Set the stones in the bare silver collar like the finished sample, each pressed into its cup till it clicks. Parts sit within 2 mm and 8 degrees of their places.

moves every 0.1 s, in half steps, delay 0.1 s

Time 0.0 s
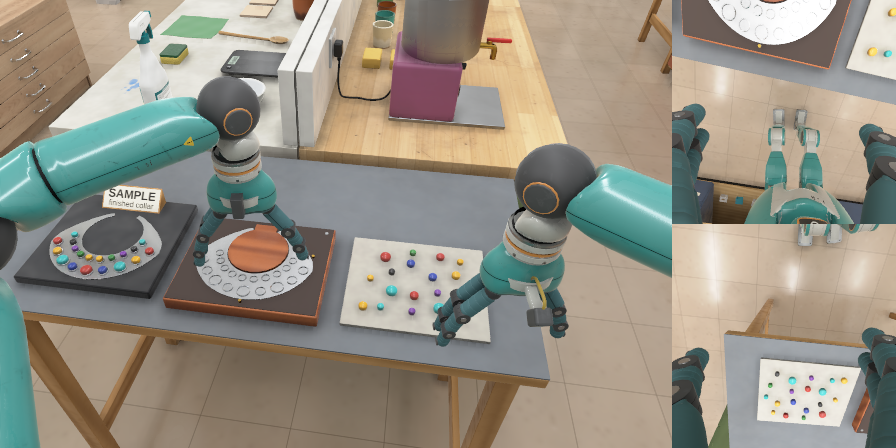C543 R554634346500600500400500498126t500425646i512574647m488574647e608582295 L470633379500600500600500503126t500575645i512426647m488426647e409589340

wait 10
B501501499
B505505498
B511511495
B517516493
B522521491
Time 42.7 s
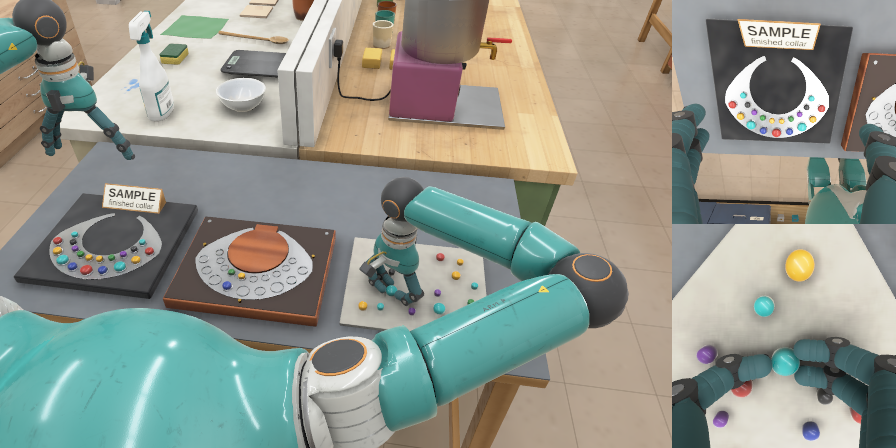C543 R529690407500600500431500573015t500482629i512515630m488515630e581623353 L387633445500600500599500486126t500575645i512426647m488426647e339597393

Rt500500499i500499500m500499500
R500494500i500501499
R499480498t500502500i500501500m500498500
R492468500500502500500t500502500i500499500
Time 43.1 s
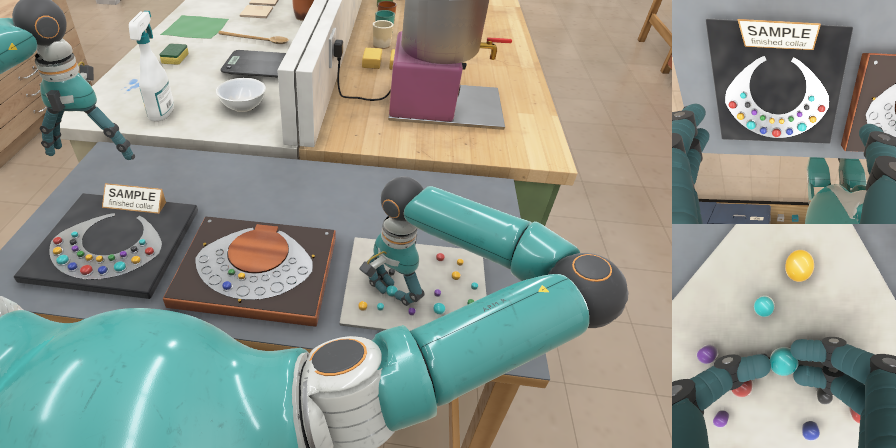C543 R529689407500600500431500573015t500482629i512514630m488514631e581623353 L387633445500600500599500486126t500575645i512426647m488426647e339597393

R477468500500504500500
R451460502500506500500
R421442502500508500500i500499499
R398446501500512500500e456488578 Le500500500
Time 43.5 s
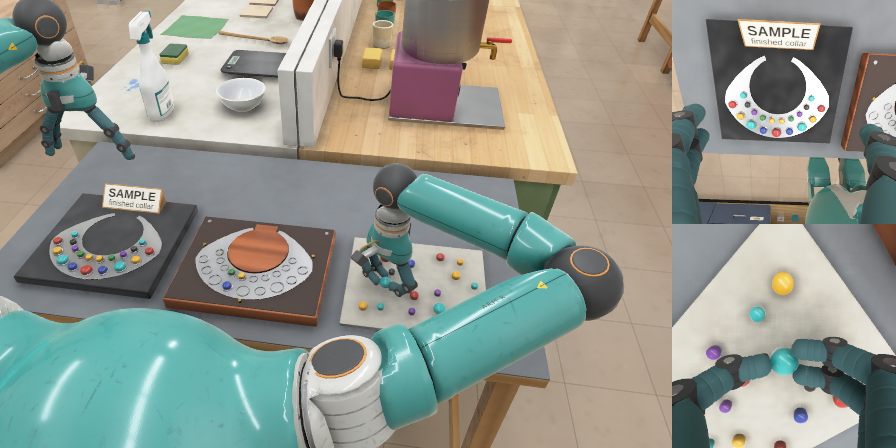C543 R521680407500600500434500575014t500482630i512514631m488514631e577621361 L387633445500600500599500486126t500575645i512426647m488426647e339597393

R384474501500514500500e442494592
R378494503500514500500e427506599
R374500504500514500500e416508598
R374500504500516500500e408504590
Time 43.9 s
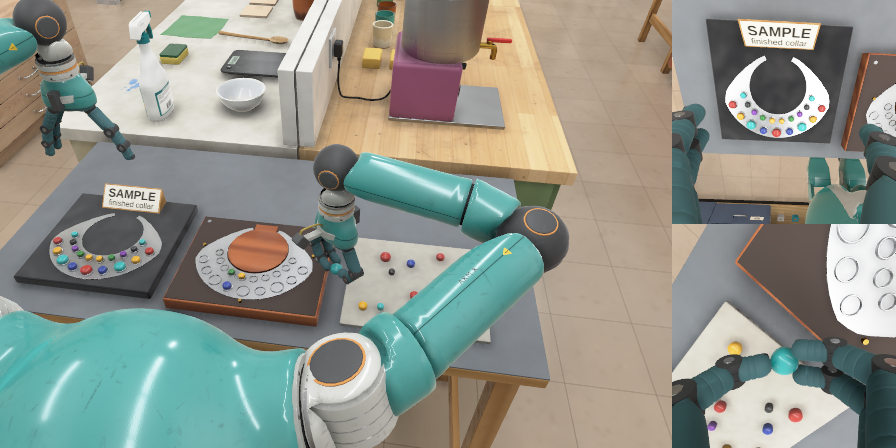C543 R496675408500600500442500581014t500482630i512514630m488514631e561621381 L387633445500600500599500486126t500575645i512426647m488426647e339597393

R373502502501516502500e400500579
R375500501501516502500e395500569
R375500501501514502500e388494558
R382506502500514500500
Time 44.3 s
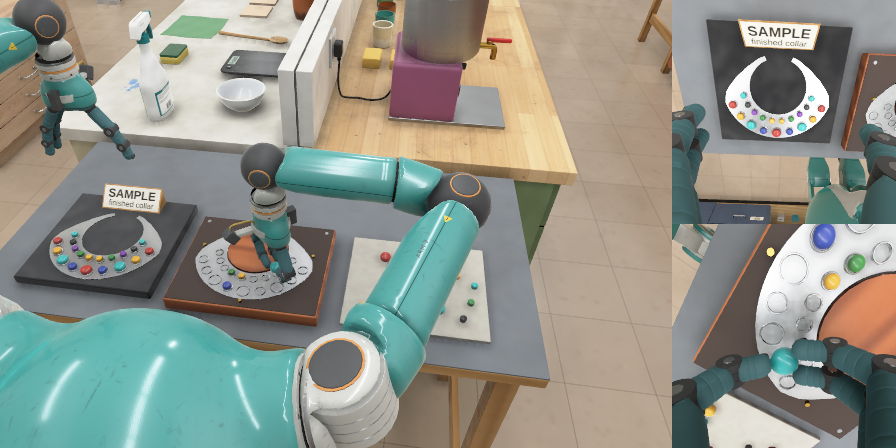C543 R468675408500600500452500588014t500482630i512514630m488514631e538621397 L387633445500600500599500486126t500575645i512426647m488426647e339597393

R394514502501512502500
R419520501501510502500
R448516501501506502500
R473512502501504502500
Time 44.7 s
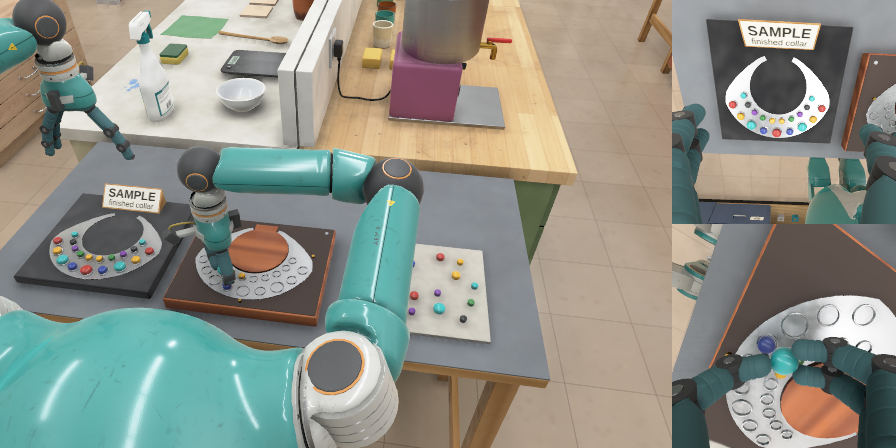C543 R447678408501600500460500591014t500482630i512514630m488514631e520622403 L387633445500600500599500486126t500575645i512426647m488426647e339597393

R490510501
R498508501
hold
hold
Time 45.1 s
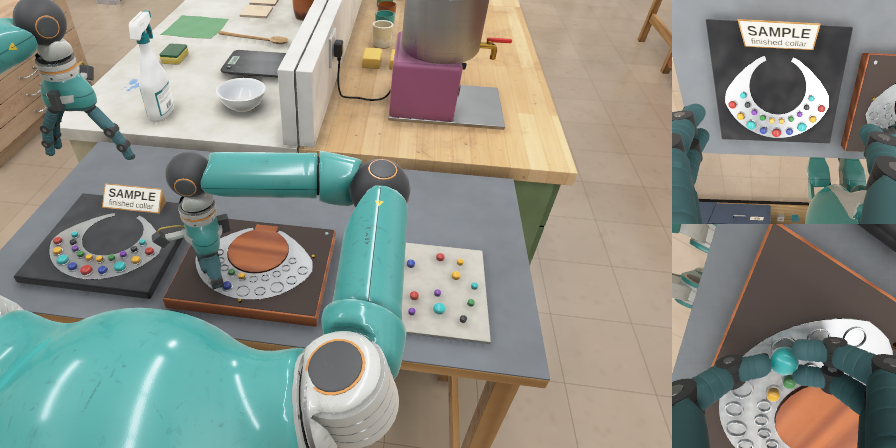C543 R444680409500600500461500592014t500482630i512514630m488514631e519623403 L387633445500600500599500486126t500575645i512426647m488426647e339597393

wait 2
R502508499
R502516501
R501516502
R500510500
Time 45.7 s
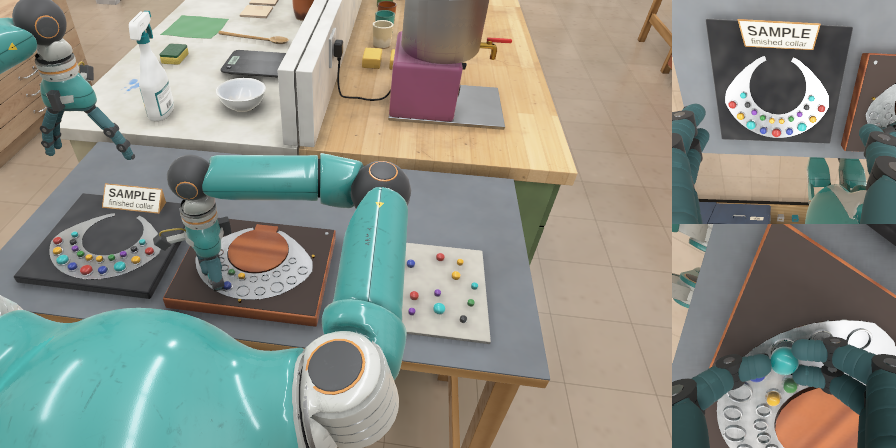C543 R445682409500600500461500592014t500482630i512514630m488514631e519625403 L387633445500600500599500486126t500575645i512426647m488426647e338597393

R500506500
R500502500
hold
hold
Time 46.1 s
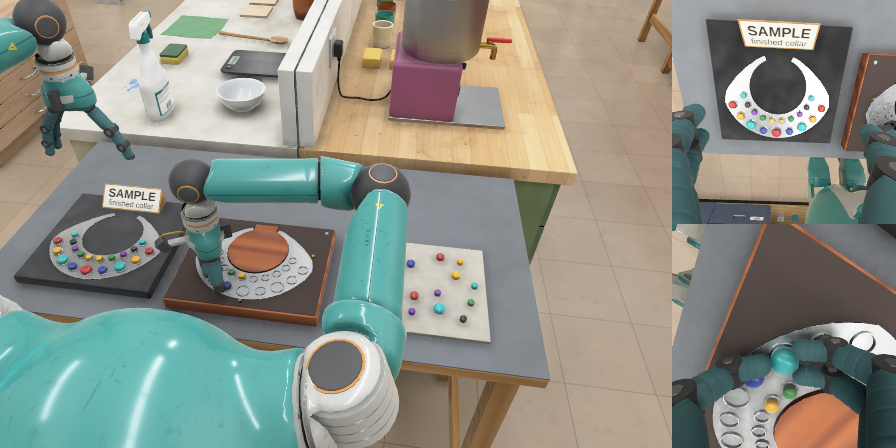C543 R445683409500600500461500592015t500482630i512514630m488514631e519625403 L387633445500600500599500486126t500575645i512426647m488426647e338597393

Rt500501500
Rt500501500i500499500m500499500
Rt500498500i500502500m500502500
Rt500497500i500503500m500503500
Rt500496500i500504500m500504500
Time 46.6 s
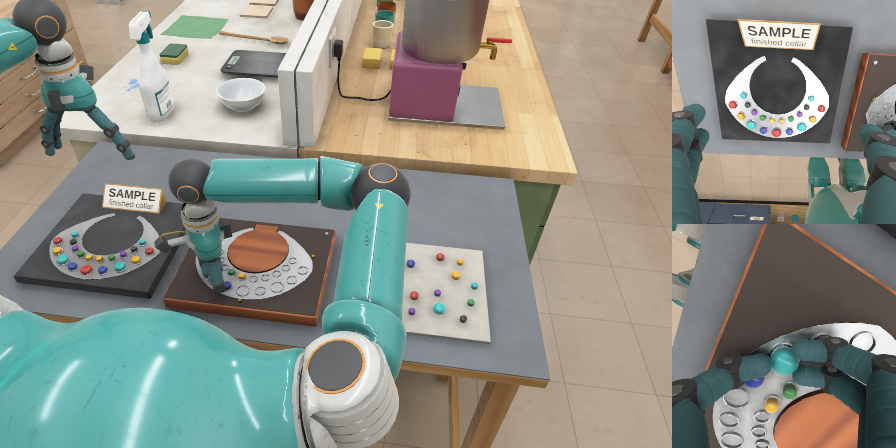C543 R445683409500600500461500592016t500481630i512515631m488514631e519625403 L387633445500600500599500486126t500575645i512426647m488426647e338597393

Rt500498500
hold
Ri500502500m500502500
R500494500t500501500
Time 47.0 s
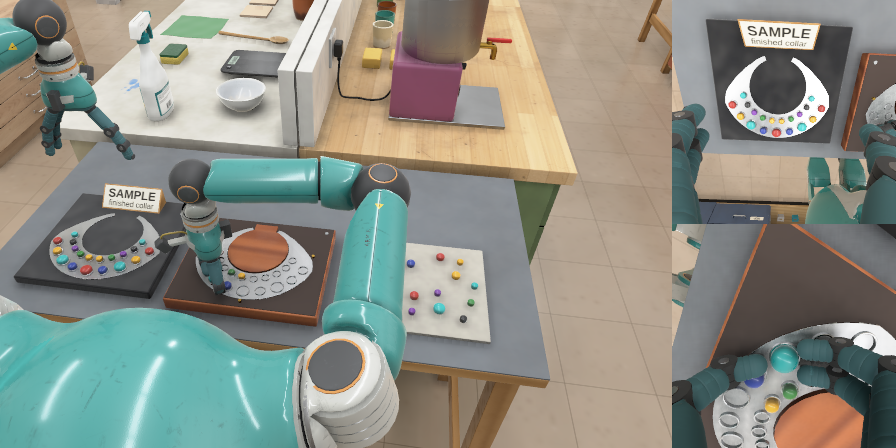C543 R445683409500600500461500592022t500478630i512518631m488518631e519625403 L387633445500600500599500486126t500575645i512426647m488426647e338597393

R500482500
R497478509
R488486524
R487500527
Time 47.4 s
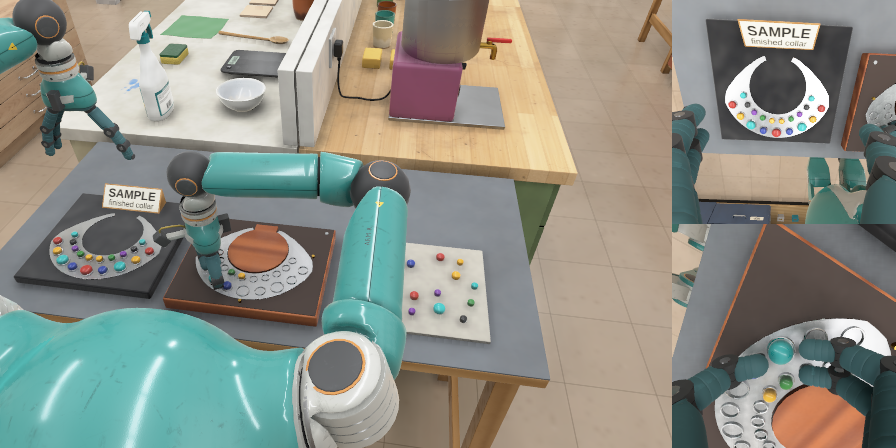C543 R444679411500600500461500592022t500479630i512519631m488519631e518624403 L387633445500600500599500486126t500575645i512426647m488426647e338597393

R494510514
R499518504
R500524500
R500526500
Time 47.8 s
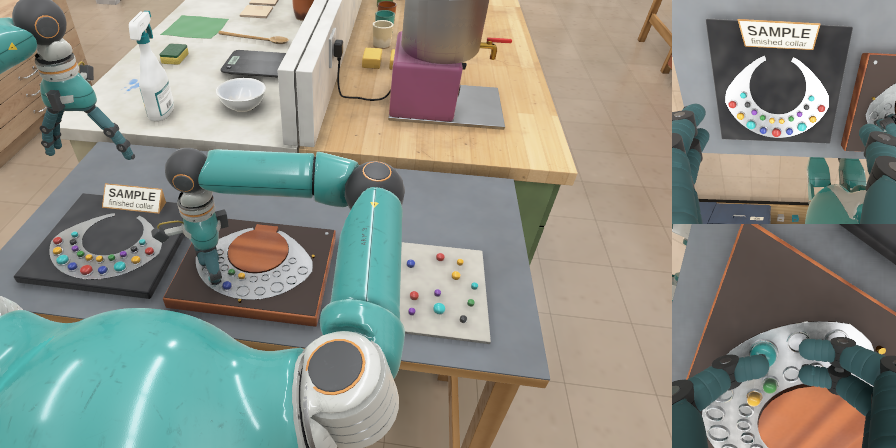C543 R443681413500600500461500592021t500481627i512519631m488519631e517625404 L387633445500600500599500486126t500575645i512426647m488426647e339597393

hold
Rt500498505
R501518504
Rt500497507
R501508504t500496505i500499500m500499500
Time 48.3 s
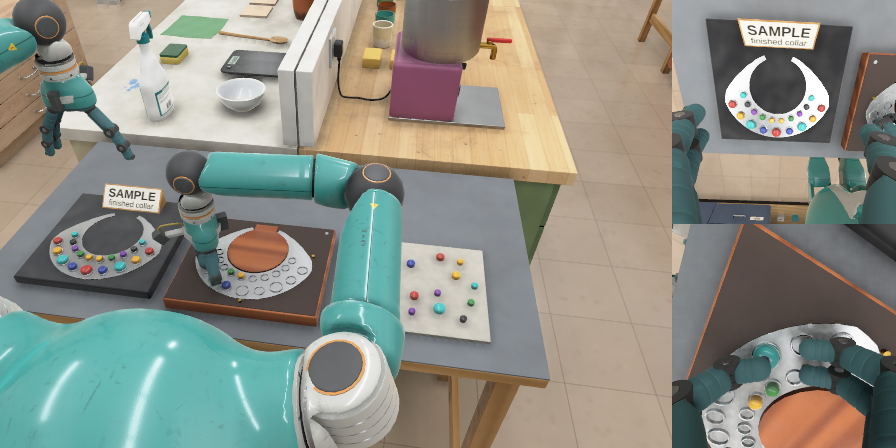C543 R443682413500600500460500592020t500482625i512519631m488519631e517625404 L387633445500600500599500486126t500575645i512426647m488426647e338597393

R501488504t500499503i500498499m500497499
R509474502t500502501i500495498m500495498
R524466497502498499500t500507497i500493497m500493497e523472493
R549472496500496500500t500507497m500494498
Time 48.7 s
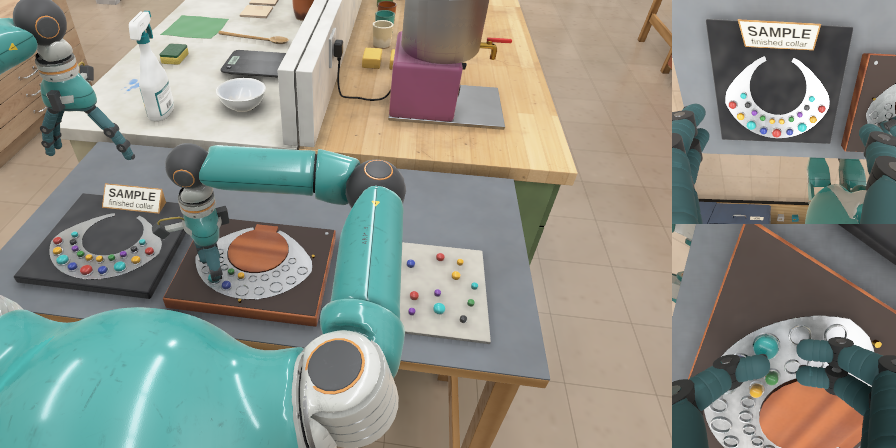C543 R445677413500600500460500592015t500483628i512515629m488515629e519622403 L387633445500600500599500486126t500575645i512426647m488426647e339597393

R576484496500494500500t500500502i500501502m500502502
R601494495500492500500t500497503m500504502
R615498493500492500500m500504502
R621500493500492500500
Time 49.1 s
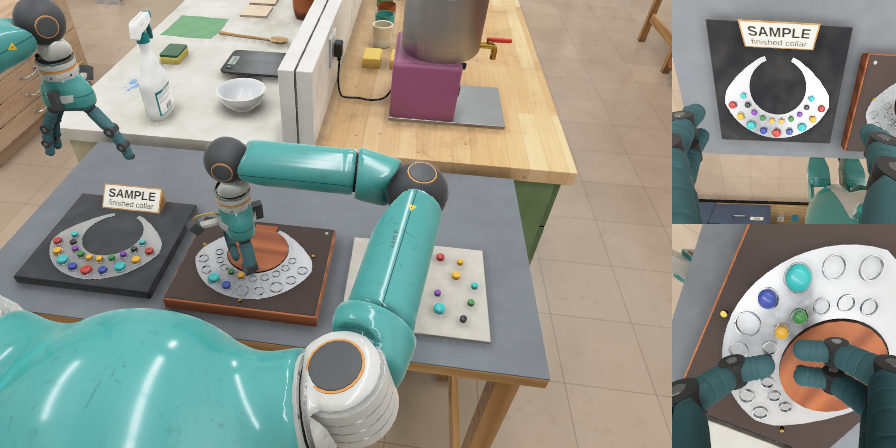C543 R466675412500600501455499589015t500483629i512516631m488516630e539622397 L387633445500600500599500486126t500575645i512426647m488426647e338597393

R623500493500492500500e607498437
R621500493498492499500e602494428
R621500493498492499500e590496423
R621500493499492498500e585496414
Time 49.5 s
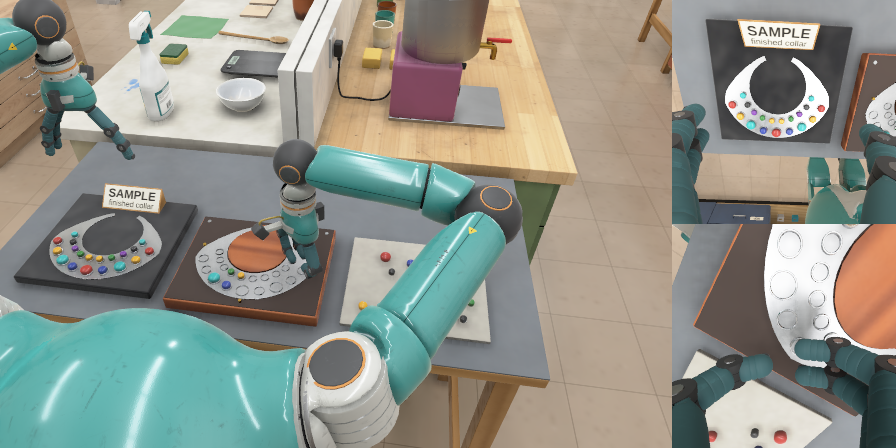C543 R493675410499600500450500586016t500483629i512516631m488516631e562621381 L387633445500600500599500486126t500575645i512426647m488426647e339598393

R621502493500492500500e577494408
R623500493500492500500
R621502493499492498500
R619508494499492498500
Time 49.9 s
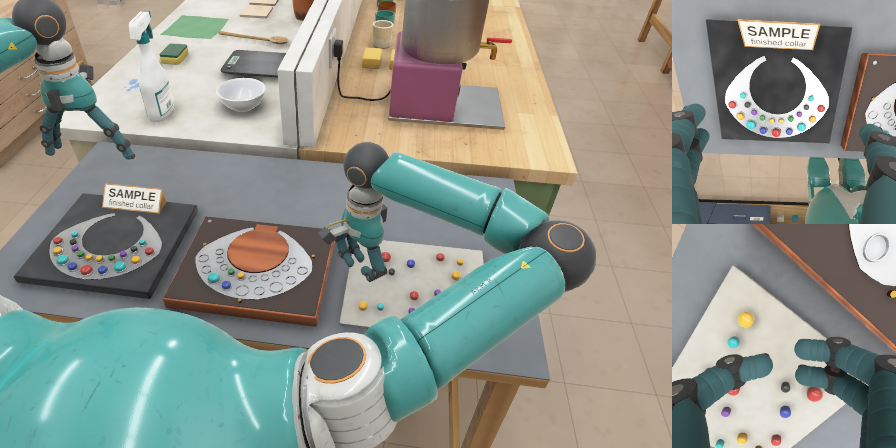C543 R520675409500600500445500583016t500483629i512516631m488516631e577620360 L387633445500600500599500486126t500575645i512426647m488426647e338597393

R621518493500490500500
R615530493500492500500
R603540495499492498500
R580540497
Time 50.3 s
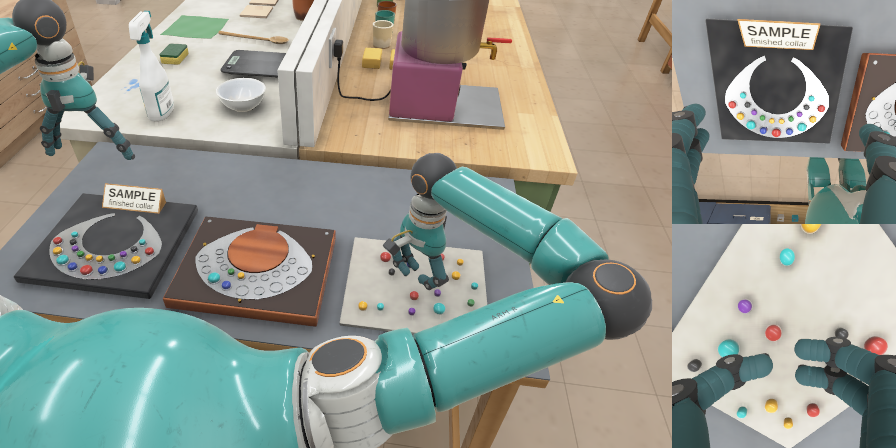C543 R545681407500600500439500580016t500483629i512516631m488516631e583618343 L387633445500600500599500486126t500575645i512426647m488426647e338597393

R552528499502496499500
R527514500
R510504499
hold
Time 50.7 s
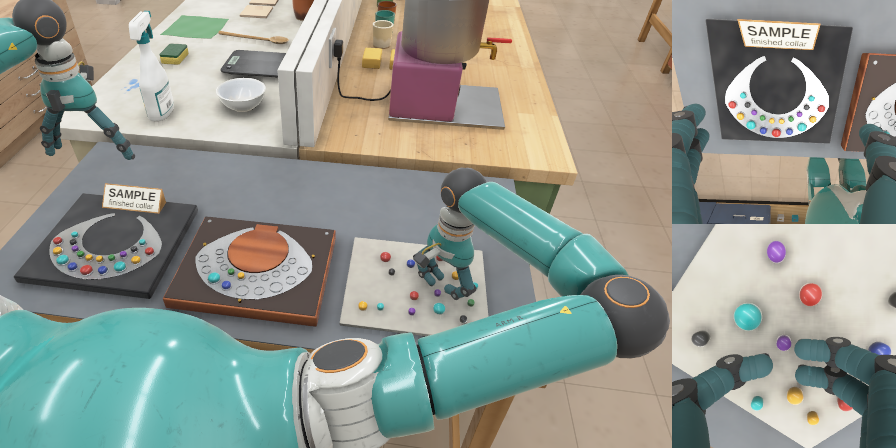C543 R553685407500600501438499578016t500483629i512516631m488516631e584618339 L387633445500600500599500486126t500575645i512426647m488426647e338597393

hold
R496512499
R496524499
R498526499
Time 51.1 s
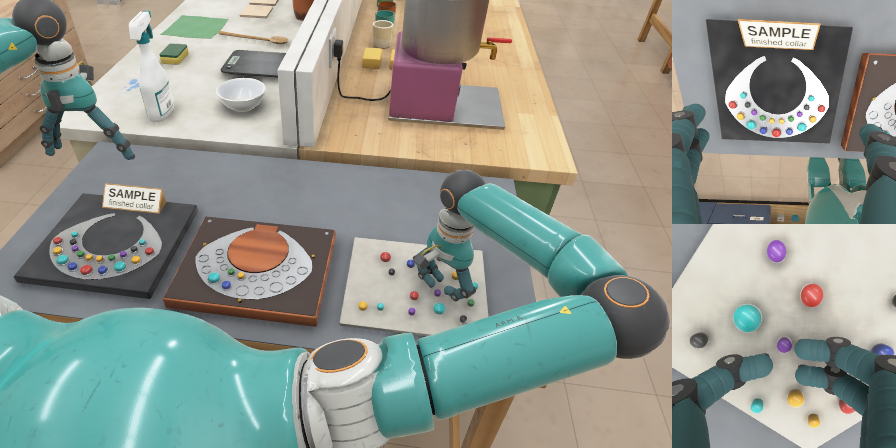C543 R552688407500600501438500578016t500483629i512516631m488516631e584619339 L387633445500600500599500486126t500575645i512426647m488426647e338597393

R498520501
hold
R500502500
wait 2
Rt500505500i500495500m500495500
hold
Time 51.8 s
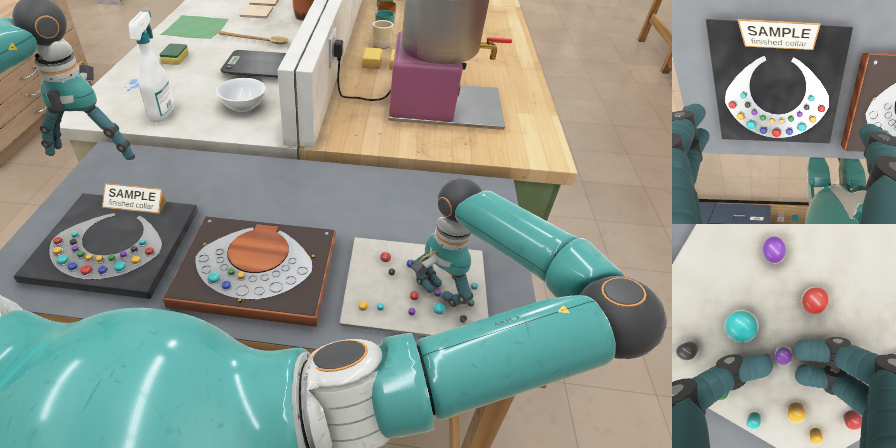C543 R552690407500600501438499578015t500483629i512515631m488516631e584619340 L387633445500600500599500486126t500575645i512426647m488426647e338597393

Rt500505500i500495500m500495500
Rt500504500i500495500m500495500
Rt500498500i500500501m500495500
Ri500501500m500495500
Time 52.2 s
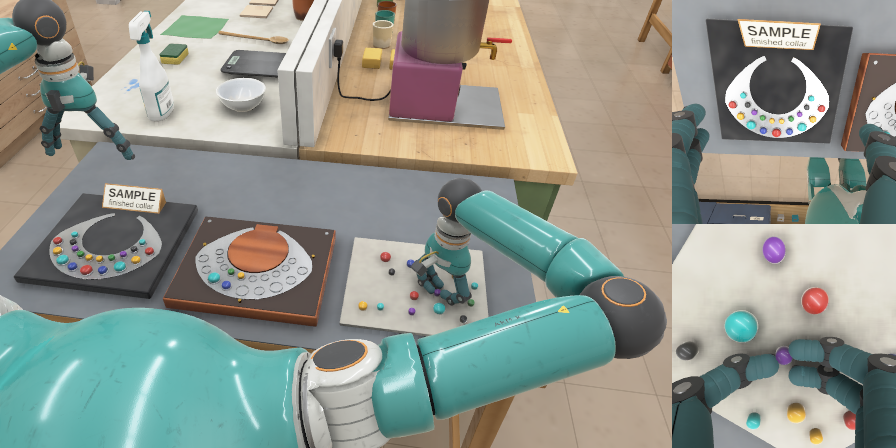C543 R552690407500600501438499578006t500487630i512512631m488509631e584619340 L387633445500600500599500486126t500575645i512426647m488426647e338597393

Ri500501500m500495500
Rt500502499i500499499m500500499
R500492500t500502500i500498500
R500480500m500502500
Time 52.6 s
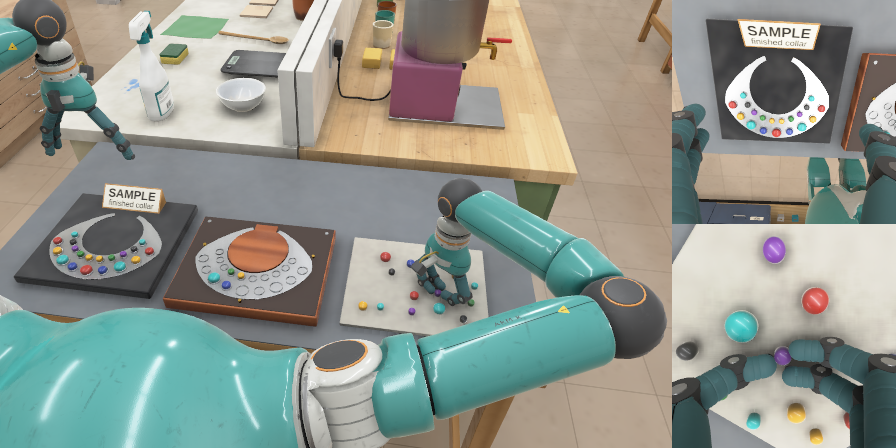C543 R552689407500600500438500578005t500486629i512512630m488507630e584619340 L387633445500600500599500486126t500575645i512426647m488426647e338597393

R492470500500498500500
R478468502500496500500i500498499
R454460505500490500500t500502499e493496525
R428442509498484501500e488494543
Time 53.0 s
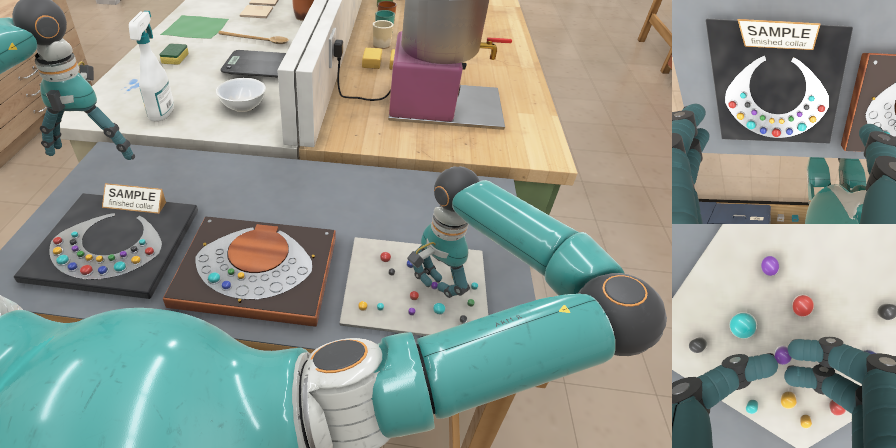C543 R547682407500600501435499576005t500487629i512511631m488508630e583618342 L387633445500600500599500486126t500575645i512426647m488426647e338597393

R405446509498480501500e483500561
R391474511500476500500e475512578
R387496513500474500500e467514587
R385500513500474500500
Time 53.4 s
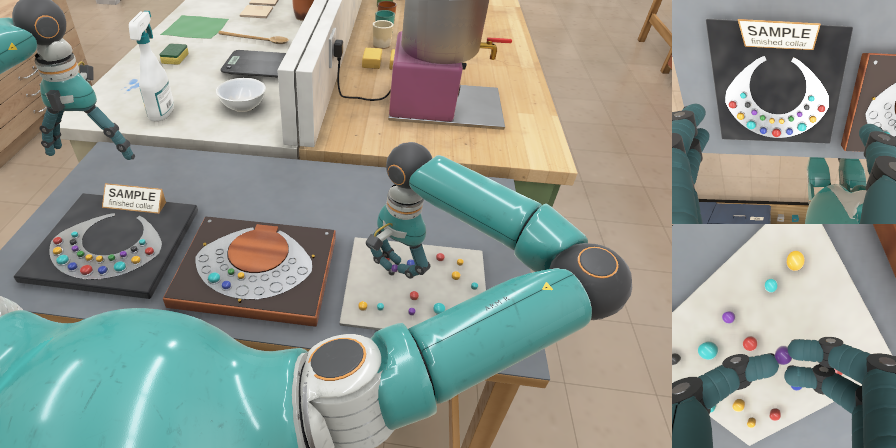C543 R524675410500600500423500563005t500487629i512511631m488508630e578620358 L387633445500600500599500486126t500575645i512426647m488426647e339597393

R385498513500476500500
R383502512500476500500
R385500513500474500500
R385500513501474502500e424504581
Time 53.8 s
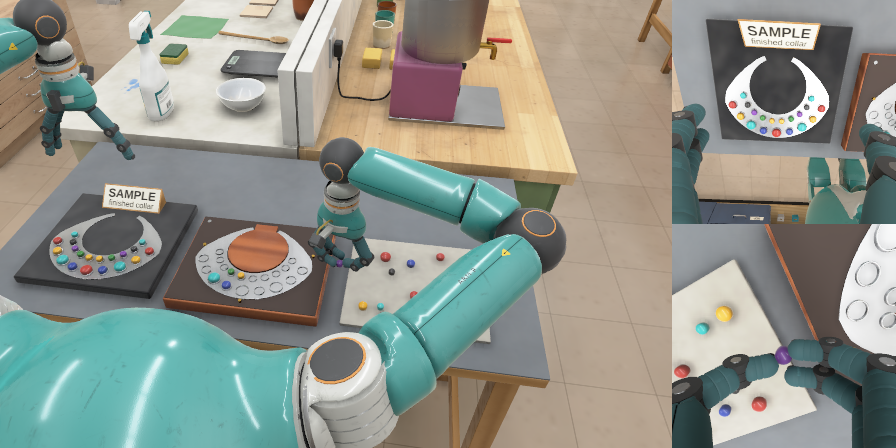C543 R498675413500600500412500547005t500487629i512511631m488508630e564623379 L387633445500600500599500486126t500575645i512426647m488426647e339597393

R385500513501476502500
R384500511500476500500
R384500511500474500500
R383500514501474502500
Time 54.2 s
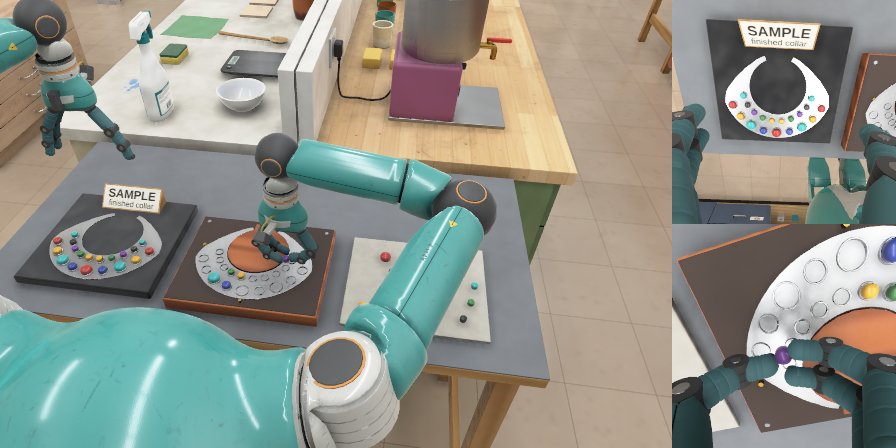C543 R473675415500600500404500530005t500487629i512511631m488508630e544624395 L387633445500600500599500486126t500575645i512426647m488426647e338597393

R391506511501476502500
R405516509500480500500e415504531
R425518508500484500500e429500521
R452516506501490502500
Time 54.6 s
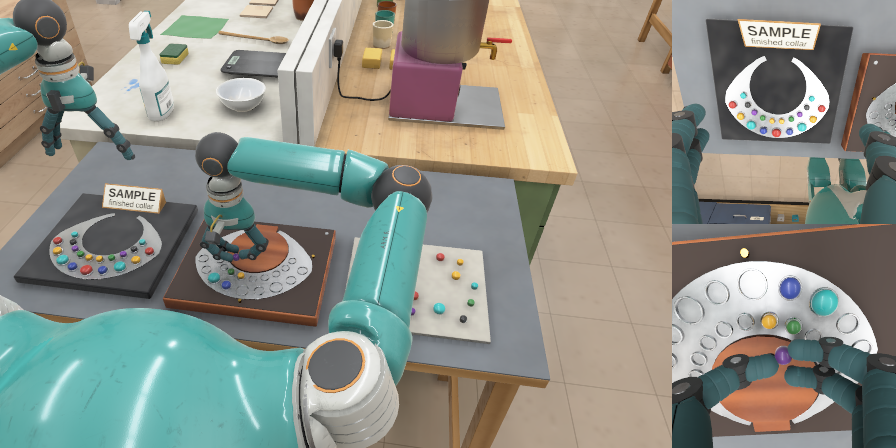C543 R451678418501600499401501514005t500487629i512511631m488508630e524625402 L387634445500600500599500486126t500575645i512426647m488426647e339598393

R474512504502494501500
R492512500
R498506501
hold
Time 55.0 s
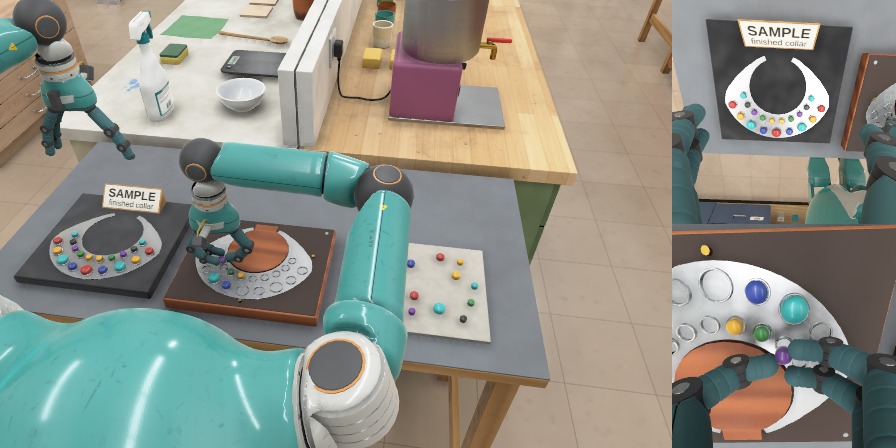C543 R448680418500600500401500512005t500487629i512511631m488508630e521626403 L387633445500600500599500486126t500575645i512426647m488426647e339597393

hold
hold
R501510502
R501518502
R501516502
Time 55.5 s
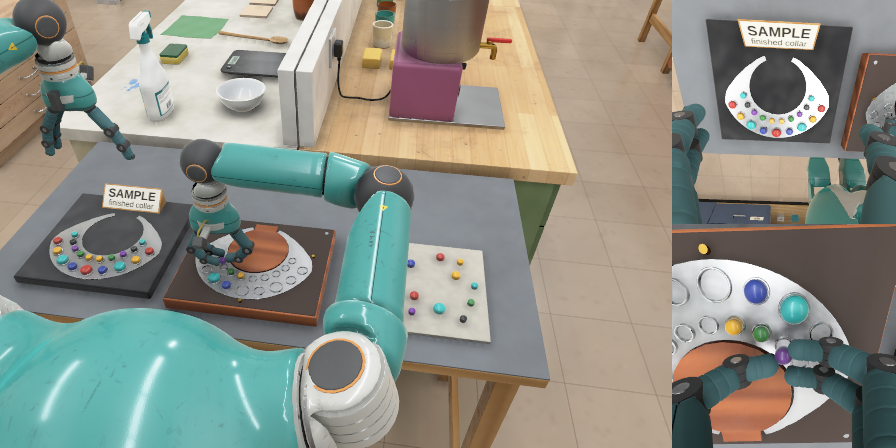C543 R448681418500600500401500512005t500487629i512511631m488508630e521627403 L387633445500600500599500486126t500575645i512426647m488426647e339597393

R500510500
hold
R500502500
hold
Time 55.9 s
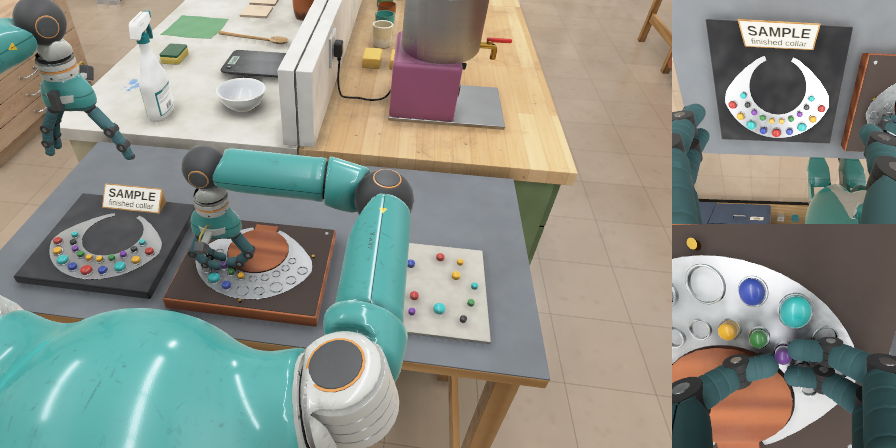C543 R448683418500600500401500512005t500487629i512511631m488508630e521628403 L387633445500600500599500486126t500575645i512426647m488426647e338597393

hold
Rt500501500i500499500
Rt500500501i500500501
Rt500498500i500502500m500502500
Rt500497500i500503500m500503500
Rt500497500i500503500m500504500
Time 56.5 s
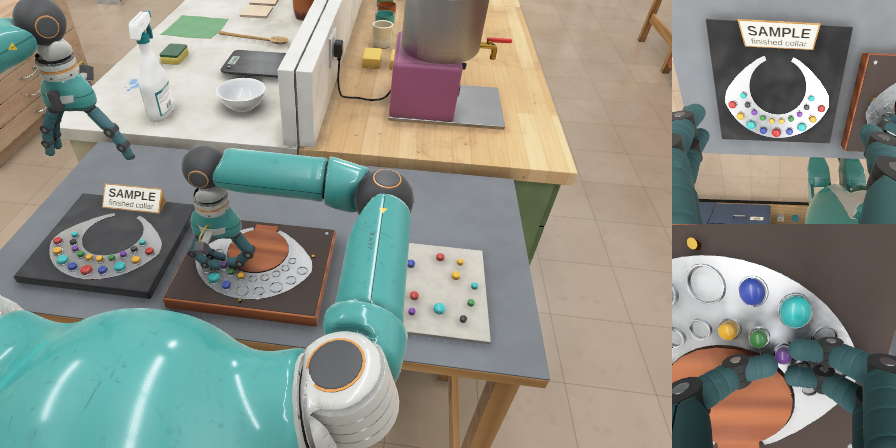C543 R448683418500600500401500512008t500486629i512512631m488509630e521628403 L387633445500600500599500486126t500575645i512426647m488426647e338597393

hold
Ri500502500
Ri500502501
R500494500i500503501
R500484500i500501500m500502500
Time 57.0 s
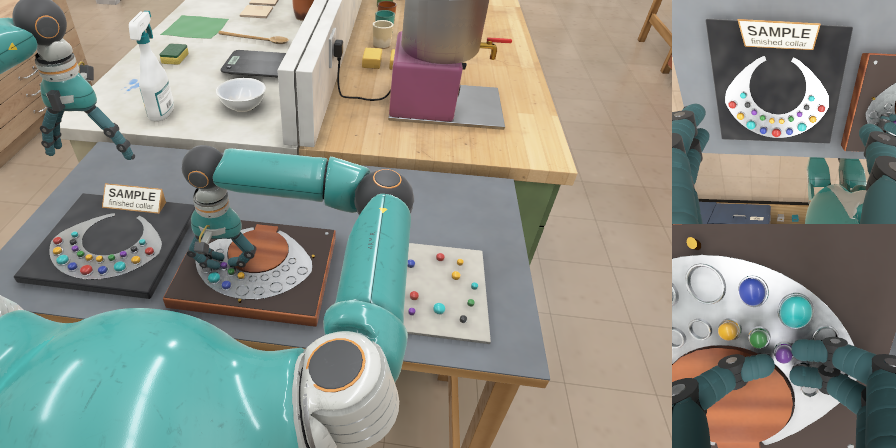C543 R448683418500600500401500512012t500484629i512515631m488512630e521628403 L387633445500600500599500486126t500575645i512426647m488426647e339597393

R491482498t500501500m500503500
R479488494i500499500
R477498494i500499500
R487508498
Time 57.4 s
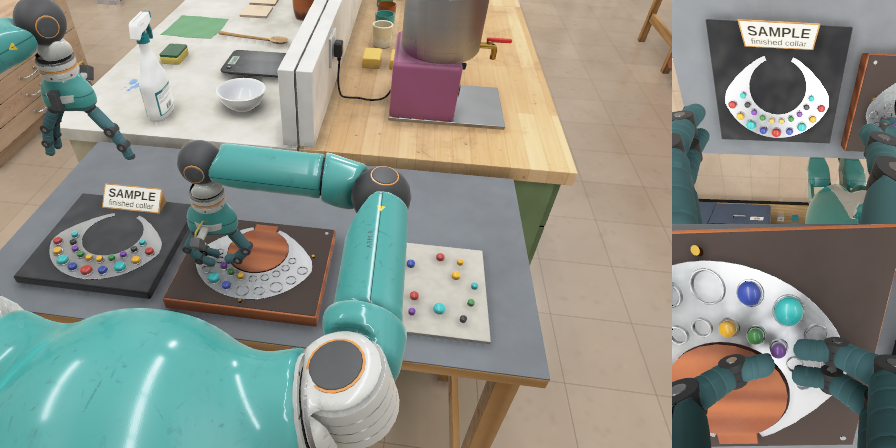C543 R445680418500600500401500512013t500485629i512515631m488514630e518626404 L387633445500600500599500486126t500575645i512426647m488426647e339597393

R498518499
R502524499
R500526500
Rt500498504
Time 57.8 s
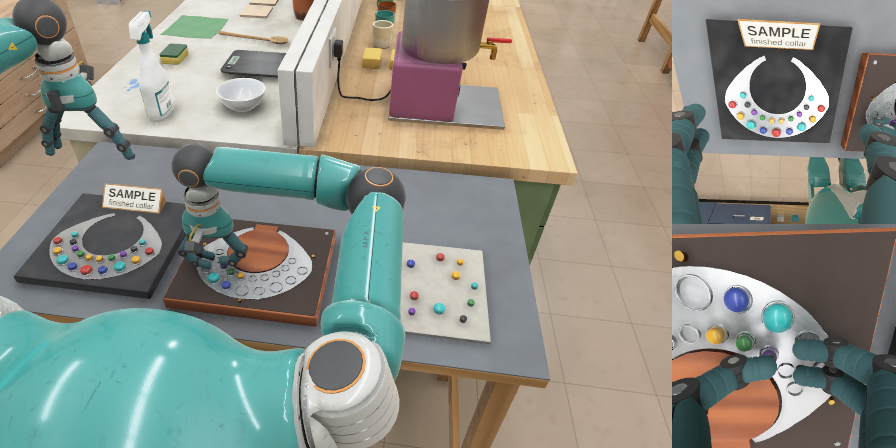C543 R445682417500600501401500512011t500487626i512515631m488514630e518628404 L387633445500600500599500486126t500575645i512426647m488426647e339597393

Rt500497505
Rt500497506
Rt500496507
R498508501t500494508i500502500m500502500
R498488501t500493508
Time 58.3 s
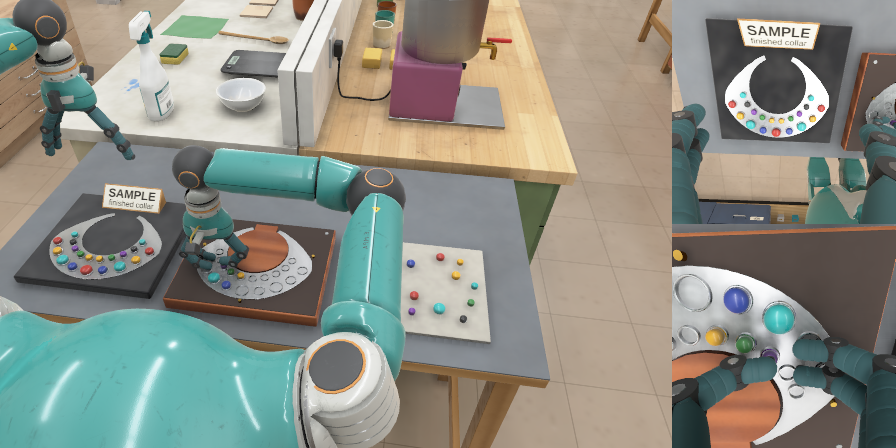C543 R445682417500600501401500512011t500486626i512515631m488514630e517628404 L387633445500600500599500486126t500575645i512426647m488426647e339597393

R506474500t500492508
R525468501t500495504
R552472501t500501498
R580482501t500503496e573486480
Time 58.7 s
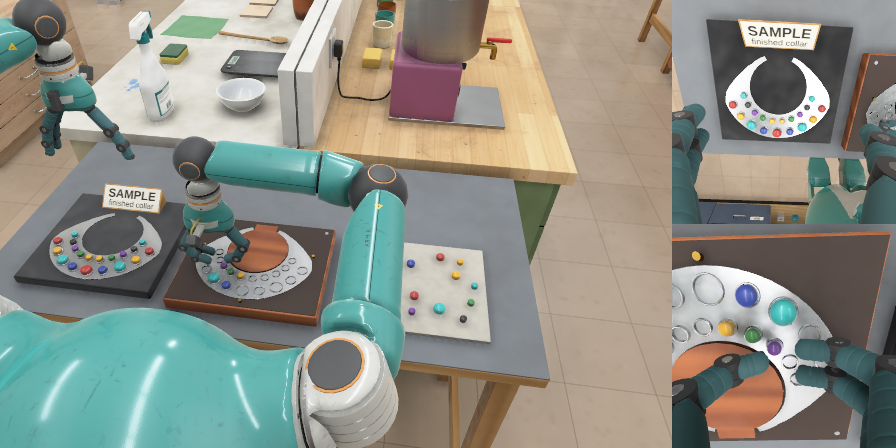C543 R448677418500600500401500512020t500479634i512516631m488516630e523625403 L387633445500600500599500486126t500575645i512426647m488426647e338597393

R603492503t500503496
R618496505t500502498
R624500505
R626500504
